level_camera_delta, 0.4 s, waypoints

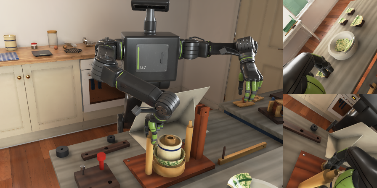R 54 525 843, 0 100 0, -25 0 97, 34, tips 15 23 124, 24 71 125, 7 71 125, -10 41 63, -22 40 57. L 448 385 975, 0 100 0, -5 0 100, 54, tips 15 -12 124, 24 -81 126, 6 -82 125, -10 -40 66, -22 -39 60. Base. Camera 1483, 1 37 93, 100 -3 0

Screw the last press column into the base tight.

R503499501500398500500t500500500i500499500m500500500r500500502l500500501 L500500500500500500499t500500500i500500500r500500500l500500500 B500500500
